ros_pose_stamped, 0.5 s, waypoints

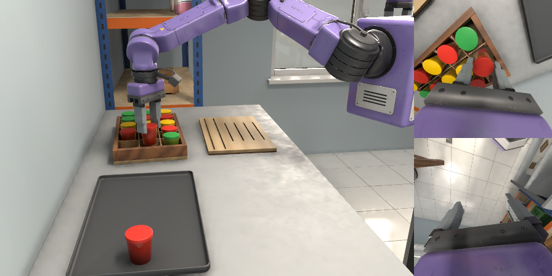R 383 -398 301, 0 0 -100, 0 100 0, 94. L 410 613 92, 0 0 -100, -39 92 0, 44. Base. Camera -525 1014 425, 79 -50 -35, -53 -85 -1
right_pose: {position: {x: 0.3827, y: -0.3980, z: 0.3013}, orientation: {x: 0.000, y: 1.000, z: 0.000, w: 0.000}}
right_gripper: {position: 0.0940}
left_pose: {position: {x: 0.4097, y: 0.6135, z: 0.0919}, orientation: {x: 0.201, y: -0.980, z: 0.002, w: 0.002}}
left_gripper: {position: 0.0437}
base: {forward: 0.0000, left: 0.0000, turn_left: 0.000}

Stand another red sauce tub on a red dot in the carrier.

right_pose: {position: {x: 0.3827, y: -0.3980, z: 0.3013}, orientation: {x: -0.001, y: 1.000, z: 0.000, w: 0.000}}
left_pose: {position: {x: 0.4090, y: 0.6134, z: 0.0593}, orientation: {x: 0.201, y: -0.980, z: -0.001, w: -0.001}}
left_gripper: {position: 0.0557}
base: {forward: 0.0002, left: 0.0000, turn_left: 0.000}
